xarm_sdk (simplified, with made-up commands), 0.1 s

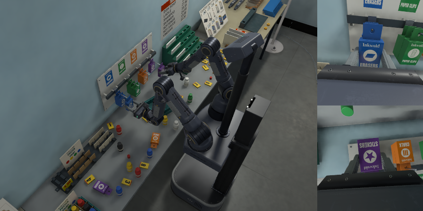R 572 -196 191, 84 11 -52, -10 99 5, 54. L 578 195 186, 100 0 0, 0 -100 0, 53. Base. Camera -203 1014 1533, 35 -53 -77, -83 -56 0
right.set_servo_cartesian([572.2, -195.7, 190.7, 174.6, 58.3, -178.9])
right.set_gripper_position(419)
left.set_servo_cartesian([577.6, 195.1, 185.7, 29.9, -89.8, 150.3])
left.set_gripper_position(408)
base.move(0.0, 0.0, 0.0)

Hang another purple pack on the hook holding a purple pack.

right.set_servo_cartesian([581.5, -195.6, 190.8, 174.6, 58.3, -179.0])
right.set_gripper_position(385)
left.set_servo_cartesian([585.8, 195.3, 184.8, 30.2, -89.9, 149.9])
left.set_gripper_position(386)
base.move(-0.1, 0.0, 0.0)
